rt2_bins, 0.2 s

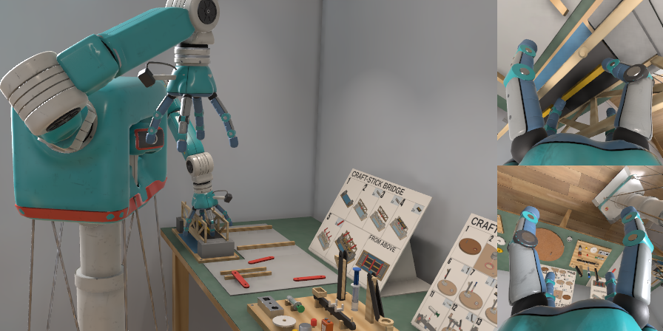R 309 -371 480, 0 0 -100, 0 100 0, 126, tips 0 -73 123, 72 0 123, 0 72 123, -72 0 123. L 172 497 67, 12 8 -99, 46 -89 -2, 74, tips 0 46 123, 75 0 122, 0 -42 123, -75 0 122. Base. Camera 541 -1416 633, -12 98 -18, 99 13 2

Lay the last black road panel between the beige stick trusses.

0 128 128 128 128 128 128 0 128 128 128 128 128 128 128 128 128 128 128 128 127 128 126 131 118 128 135 128 128 128 128 128 128 128 128 128 128 128 128 128 128 128
